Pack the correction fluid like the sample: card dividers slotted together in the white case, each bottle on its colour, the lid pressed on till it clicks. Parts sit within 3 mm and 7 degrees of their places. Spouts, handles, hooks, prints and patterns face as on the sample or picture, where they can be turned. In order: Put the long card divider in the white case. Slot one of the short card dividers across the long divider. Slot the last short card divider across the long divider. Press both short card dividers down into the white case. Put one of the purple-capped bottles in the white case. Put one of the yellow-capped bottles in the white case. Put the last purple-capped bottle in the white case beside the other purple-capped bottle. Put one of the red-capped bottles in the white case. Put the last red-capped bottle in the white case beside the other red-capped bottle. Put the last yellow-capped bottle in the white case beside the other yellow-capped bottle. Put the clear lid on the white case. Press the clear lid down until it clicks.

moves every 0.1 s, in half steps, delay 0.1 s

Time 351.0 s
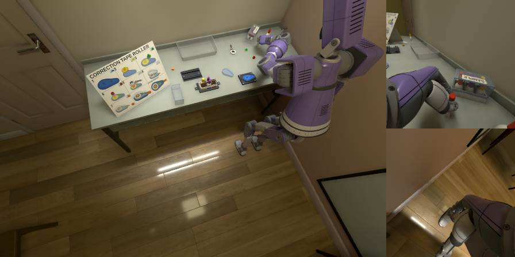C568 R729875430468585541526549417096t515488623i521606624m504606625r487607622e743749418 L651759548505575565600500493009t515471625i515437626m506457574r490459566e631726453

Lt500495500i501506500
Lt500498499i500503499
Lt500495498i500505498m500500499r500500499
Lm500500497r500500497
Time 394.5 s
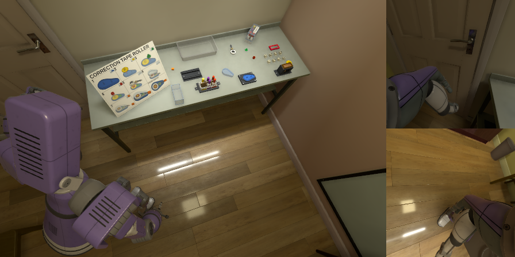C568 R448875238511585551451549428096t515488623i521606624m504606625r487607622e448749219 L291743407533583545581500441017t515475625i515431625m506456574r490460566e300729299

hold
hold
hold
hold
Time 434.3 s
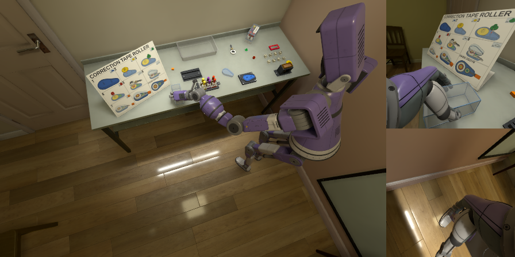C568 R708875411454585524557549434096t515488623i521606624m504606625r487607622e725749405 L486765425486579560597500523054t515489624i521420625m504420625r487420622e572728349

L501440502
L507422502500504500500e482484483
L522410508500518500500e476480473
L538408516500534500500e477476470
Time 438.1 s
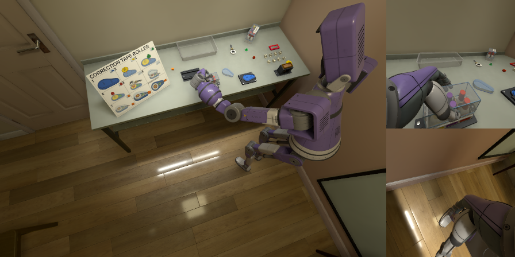C568 R708875411454585524557549434096t515488623i521606624m504606625r487607622e725749405 L541755450559579517528500404054t515489624i521420625m504420625r487420622e567716363

L500510500
L500512500
L500510500
hold
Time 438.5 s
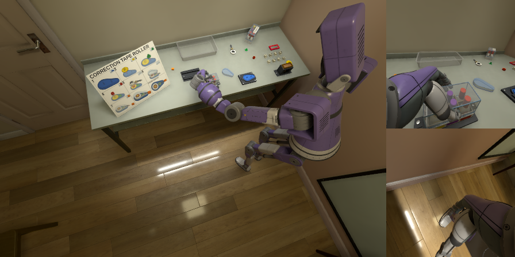C568 R708875411454585524557549434096t515488623i521606624m504606625r487607622e725749405 L541757450559579517527500404054t515489624i521420625m504420625r487420622e567716364

hold
hold
L500508500
L500514500498500501500
L500516500
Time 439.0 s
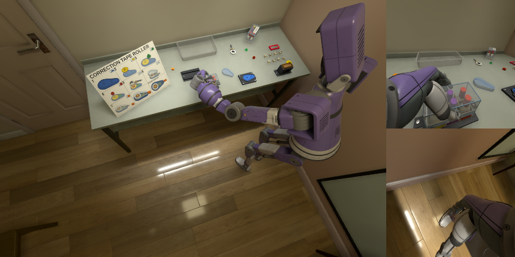C568 R708875411454585524557549434096t515488623i521606624m504606625r487607622e725749405 L541758450559579517527500404054t515490624i521420625m504420625r487420622e568716365

L500516500
L500516500
Li498508500r501502499
hold
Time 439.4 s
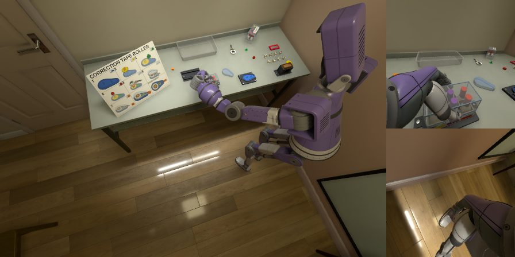C568 R708875411454585524557549434096t515488623i521606624m504606625r487607622e725749405 L541759450559579517527500404054t517490624i522421625m504421625r487420622e568716366

hold
L500506500t499492500i500504500m500502500r500501500
L500500500500500500500t499500500i501500500m500500501r499500500
L500498500t500501500i501499500m500499500r500499500
Lt500501500i500498500m500498500r500498500
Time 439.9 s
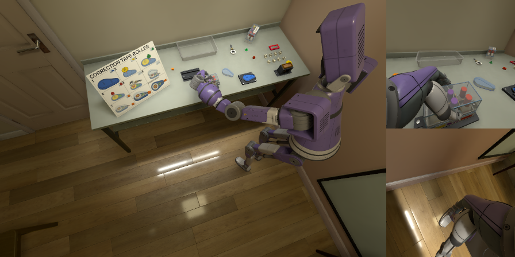C568 R708875411454585524557549434096t515488623i521606624m504606625r487607622e725749405 L541759450559579517527500404057t517492624i521420626m504420625r488420621e568716365

L500500500t500501500i500498500m500497500r500497500
Lt500502500i500497500m500497500r500497500
Lt499506500i500492500m500493500r500491500
L500494500t499504500
L500478500t499502500m500495500
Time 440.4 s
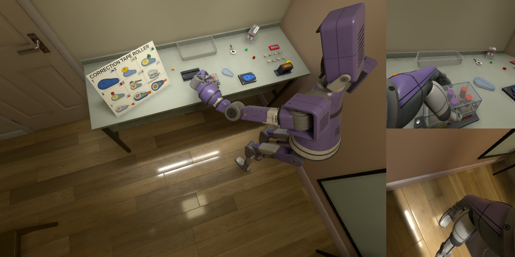C568 R708875411454585524557549434096t515488623i521606624m504606625r487607622e725749405 L541759450559579517527500404062t517494624i522417626m504417625r488417621e568716365

L500462500501498504500t499499500
L500454497502496516500
L502460496505494529500
L504472495508492539500
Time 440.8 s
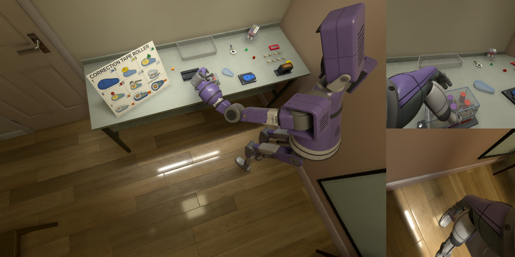C568 R708875411454585524557549434096t515488623i521606624m504606625r487607622e725749405 L541752450555582518528502404070t516496624i522411626m504411625r488410621e567717361

L505488494510492545500
L505494494510492545500
L506496495507492538500e503516455
L505498496506494524500
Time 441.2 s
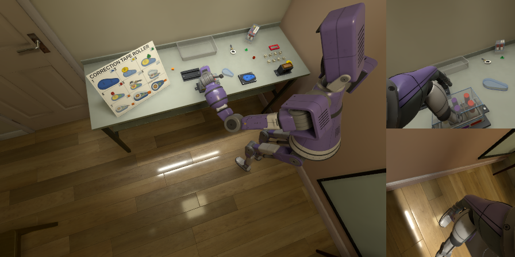C568 R708875411454585524557549434096t515488623i521606624m504606625r487607622e725749405 L540749449525593526531518407070t516496624i521411626m504410625r488410621e567723349

L503500498504498515500
hold
hold
hold
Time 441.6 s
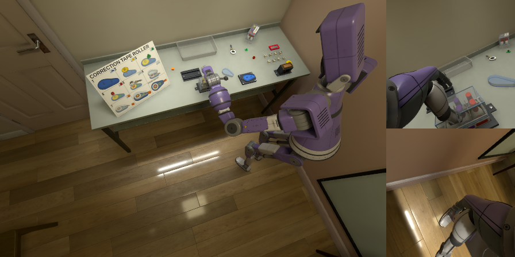C568 R708875411454585524557549434096t515488623i521606624m504606625r487607622e725749405 L540748448512595529531524408070t516496624i521411626m504410625r488410621e567724345

hold
Lt501499501i500499499
Lt522487501i500487497m500494501r500498501
Lt548462491i502470491m500478501r499487500
Lt553439473i504456478m500459493r497468493
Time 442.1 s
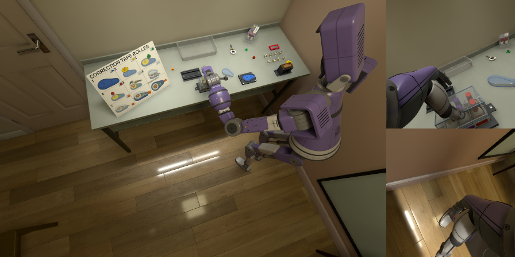C568 R708875411454585524557549434096t515488623i521606624m504606625r487607622e725749405 L540748448513595529531524408070t522493625i522407625m504409625r488409621e567724345

Lt527427458i504467481m500448477r496461486
Lt494437458i503482486m500467482r496468483
Lt483462475i502491491m500485489r498484489
Lt487485490i500495495m500495495r499490491
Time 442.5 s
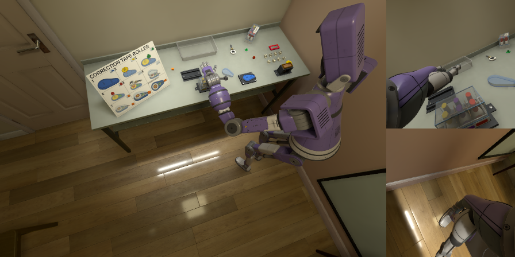C568 R708875411454585524557549434096t515488623i521606624m504606625r487607622e725749405 L540748448513595529531524408033t568406579i526362603m504353608r483365607e567724345

Lt496501502i495512511m500508507r500498498
Lt495516510i490544527m499551520r501525514
Lt487530513i492575526m501593498r504577511
Lt476541506i497575510m502585463r507593472
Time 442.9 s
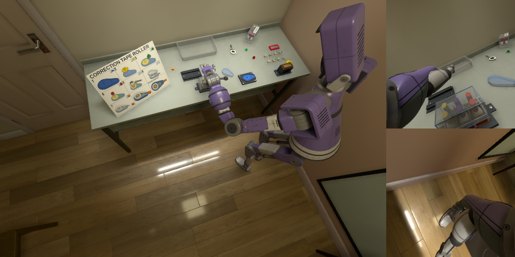C568 R708875411454585524557549434096t515488623i521606624m504606625r487607622e725749405 L540748448513595529531524408005t555408584i518388621m503387625r484378614e567724345

Lt469541495m502547450r506565451
Lt479527494i501519496r503521460
Lt489512497
Lt497503498i500502500r500500494
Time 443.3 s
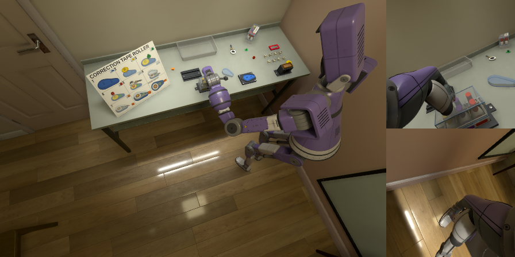C568 R708875411454585524557549434096t515488623i521606624m504606625r487607622e725749405 L540748448513595529531524408000t525452582i517450625m506456576r490460571e567724345

L500502500t497503498i500504499r500500496
L500510500i500503499
L500518500i500501500
L500526500
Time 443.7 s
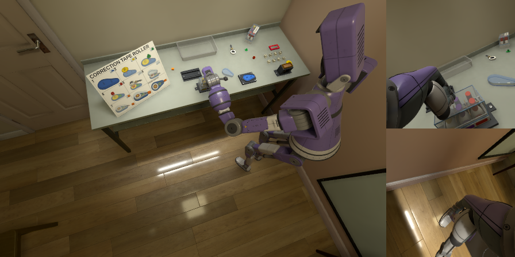C568 R708875411454585524557549434096t515488623i521606624m504606625r487607622e725749405 L540749448513595529531524408000t522455581i517453624m506456575r490460567e568724345

L500530500
L500528500
L502532499
L502534499i499498501
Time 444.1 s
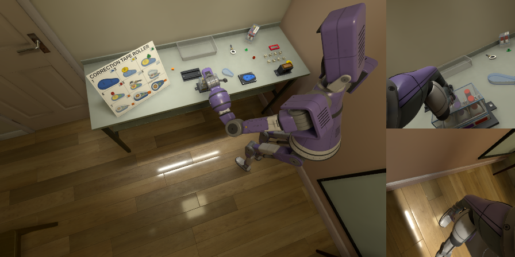C568 R708875411454585524557549434096t515488623i521606624m504606625r487607622e725749405 L540752449512594530531526408000t521456580i518454624m506456575r490460566e569725345

L502534499
Li499496501
Li499497501
hold
Li499496501
L500524497
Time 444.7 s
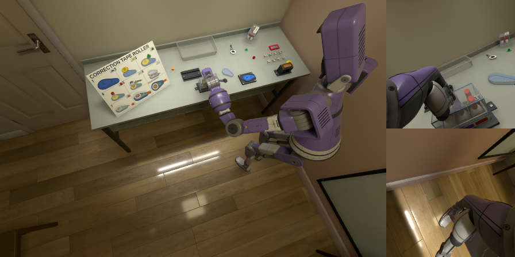C568 R708875411454585524557549434096t515488623i521606624m504606625r487607622e725749405 L540752449512594531531526408000t521456580i518455623m506456575r490460566e569726345

L502494499497500500500i499495502
L499464498500500497500i499492503
L495438486501500489500i499495502
L493436468496502478500i499500500
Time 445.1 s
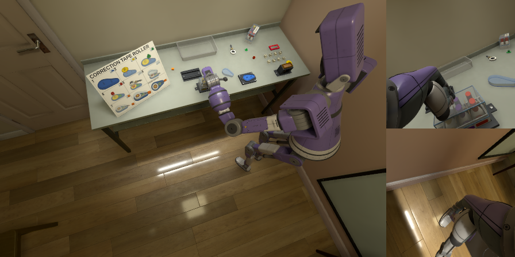C568 R707875411454585524557549434096t515488623i521606624m504606625r487607622e725750405 L540748449514594531531525408000t521456580i517449625m506456575r490460566e568725344

L490448445491504462500i500503499
L487456431490506452500
L487462434492506453500
L491470449493506462500
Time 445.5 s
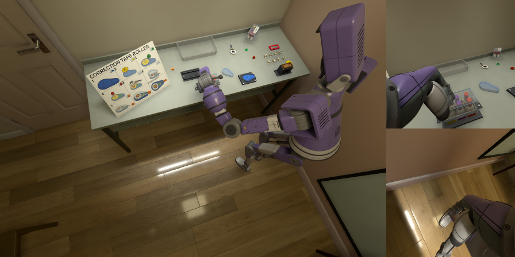C568 R708875411454585524557549434096t515488623i521606624m504606625r487607622e725749405 L539737436540588525533511406000t521456580i517452625m506456575r490460566e563719341

L493478462494504472500
L496486472494502479500
L497490482497502487500
L497494490
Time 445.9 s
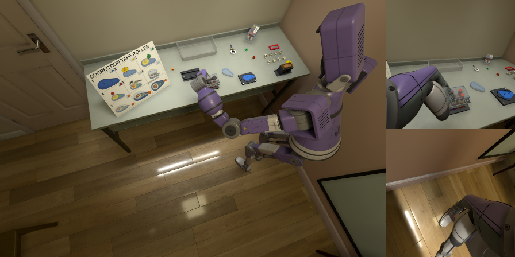C568 R708875411454585524557549434096t515488623i521606624m504606625r487607622e725749405 L538732429557580520532501405000t521456580i517452625m506456575r490460566e561715340

L499500496499500498500
hold
hold
hold
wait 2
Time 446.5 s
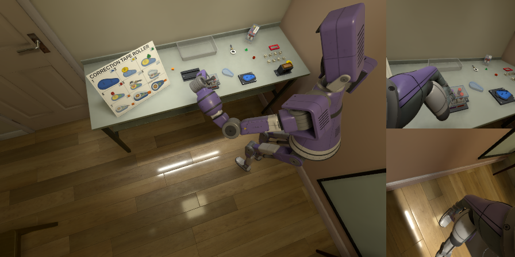C568 R708875411454585524557549434096t515488623i521606624m504606625r487607622e725749405 L538732428558579520532500405000t521456580i517452625m506456575r490460566e561715339

Lt500500504i500496501m500500501
Lt499504522i499479504m499498515r500501508
Lt496524540i500459503m498484536r499495531
Lt495548537i502452499m498451546r497464552
Lt496550519i504469497m499443532r495436543
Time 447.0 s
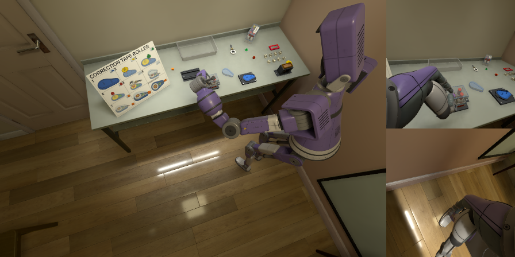C568 R708875411454585524557549434096t515488623i521606624m504606625r487607622e725749405 L538732428558579520532500405020t518469614i516420629m505448604r490459590e561715340

Lt498530503i504482496m500462511r498442520
Lt499513497m500480500r501472502
Lr502489498
Lt500503499m500495500
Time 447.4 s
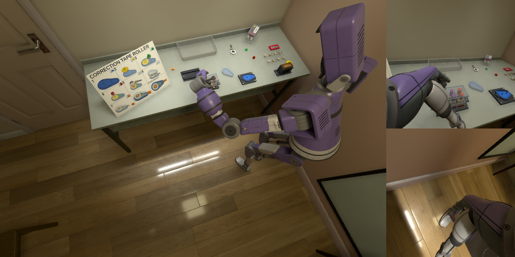C568 R708875411454585524557549434096t515488623i521606624m504606625r487607622e725749405 L538732428558579520532500405096t515509624i521395624m504398625r486398623e561715340

hold
Lr500499500
hold
hold
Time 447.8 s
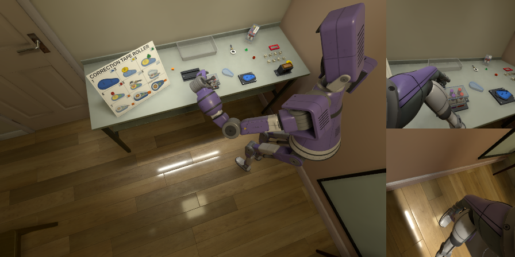C568 R708875411454585524557549434096t515488623i521606624m504606625r487607622e725749405 L538732428558579520532500405096t515512623i521394624m504393625r488393622e561715340

hold
hold
hold
hold
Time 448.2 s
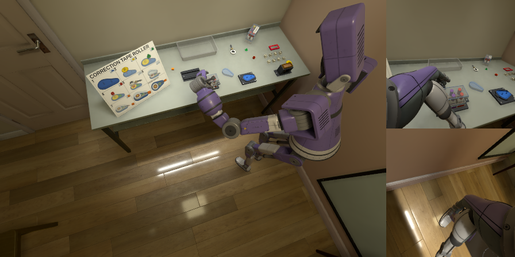C568 R708875411454585524557549434096t515488623i521606624m504606625r487607622e725749405 L538732428558579520532500405096t515512623i521394624m504393625r488393622e561715340

done
